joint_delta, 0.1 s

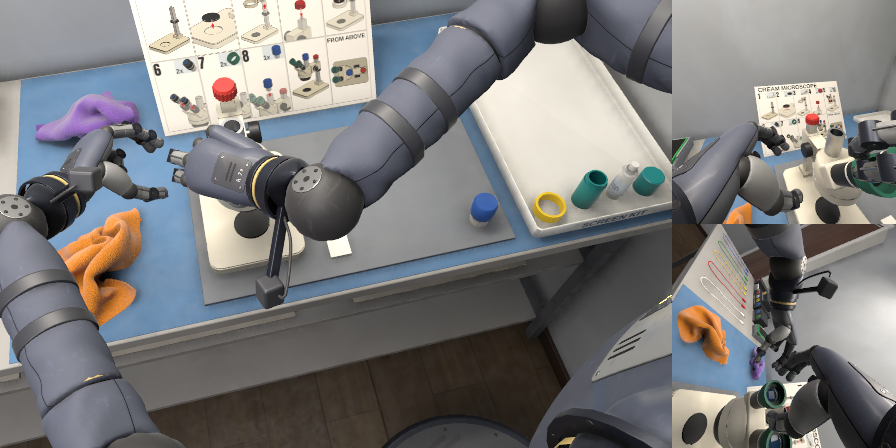R joints 82 -1 -106 92 17 -78 65, 564 128 1087, 54 -26 -80, 73 62 29, 50, tips 15 14 124, 24 80 126, 7 79 125, -10 40 66, -21 39 59. L joints 45 27 -29 56 95 -59 -26, 669 172 1035, -10 -65 -75, -89 40 -24, 56, tips 15 -11 124, 24 -82 126, 6 -83 126, -10 -40 66, -21 -39 60. Torso joints 853. Base. Camera 158 287 1671, 39 -34 -86, -63 -78 2

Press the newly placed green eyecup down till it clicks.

R500500500499500501499496t500505500i500496500m500496500r500500500l500500500 L500500500500500500500501t500501500i500499500m501500500r500500500l500499499 B500500500
